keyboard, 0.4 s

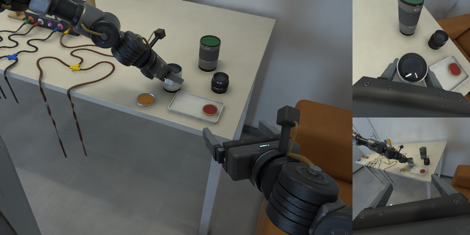R 124 434 401, -22 37 90, 97 2 23, 102. L 9 633 829, 61 70 38, 53 0 -85, 62. Camera 686, 2 71 71, 100 -3 0

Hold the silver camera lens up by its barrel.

R> d1 f29 w39 k5 l1 x4 L> d4 r31 s6 e2 x9
